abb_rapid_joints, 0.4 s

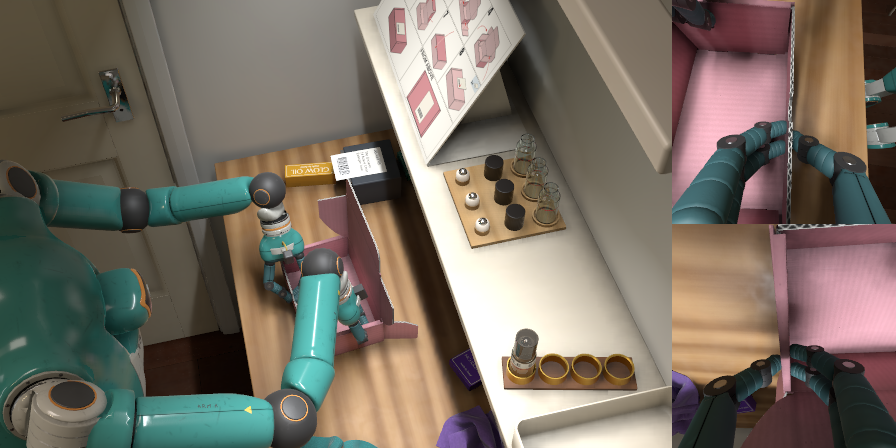R joints 72 30 -63 81 55 -85 -21, 545 -75 70, 25 -5 -97, 12 99 -2, 4, tips 0 -9 143, 12 12 145, -12 12 147. L joints 41 23 -20 87 60 -94 28, 462 77 40, -6 -50 -87, -99 13 -1, 0, tips 0 11 143, 12 -3 145, -12 -3 143. Torso joints 481. Base. Camera 208 -948 1595, 21 58 -79, 91 -40 -6
T_ROB_R: MoveAbsJ [71.7,30.5,-63.3,81.3,54.6,-85.0,-20.8], vmax, fine, tool0;
T_ROB_R: g_MoveTo 4.1;
T_ROB_R: Set_thumb [0.0,-9.0,143.1];
T_ROB_R: Set_index [11.5,12.4,145.4];
T_ROB_R: Set_middle [-11.5,12.1,146.7];
T_ROB_L: MoveAbsJ [40.7,22.6,-20.2,86.9,60.1,-93.8,28.3], vmax, fine, tool0;
T_ROB_L: g_MoveTo 0.0;
T_ROB_L: Set_thumb [0.0,10.8,143.4];
T_ROB_L: Set_index [11.5,-2.8,145.3];
T_ROB_L: Set_middle [-11.5,-3.0,143.3];
Set_torso [480.7];
Set_base [0.0,0.0,0.0];

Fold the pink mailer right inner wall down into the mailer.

T_ROB_R: MoveAbsJ [66.6,35.6,-58.4,86.6,56.4,-76.9,-21.9], vmax, fine, tool0;
T_ROB_R: g_MoveTo 0.0;
T_ROB_R: Set_thumb [0.0,9.3,134.3];
T_ROB_R: Set_index [11.5,-2.4,139.0];
T_ROB_R: Set_middle [-11.5,-10.3,135.2];
T_ROB_L: MoveAbsJ [40.2,22.4,-20.8,86.0,59.3,-93.2,27.7], vmax, fine, tool0;
T_ROB_L: Set_thumb [0.0,-10.1,132.3];
T_ROB_L: Set_index [11.5,14.2,137.0];
T_ROB_L: Set_middle [-11.5,11.4,137.3];
Set_torso [479.5];
Set_base [0.0,-0.1,0.0];
